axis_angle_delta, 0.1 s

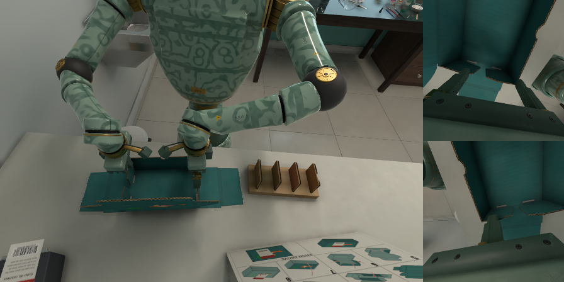R 489 -139 82, -13 -5 -99, 96 24 -14, 0. L 454 70 82, 2 -1 -100, -95 -30 -1, 103. Base. Camera 759 158 682, -57 -8 -82, -21 98 5

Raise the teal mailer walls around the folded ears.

right position: 0.1 -0.1 1.1; rotation: 0.50 0.87 0.02 0.5
left position: 0.5 0.3 -1.7; rotation: 0.44 -0.89 0.13 2.5; gripper: 10.0
base: 0.0 0.0 0.0
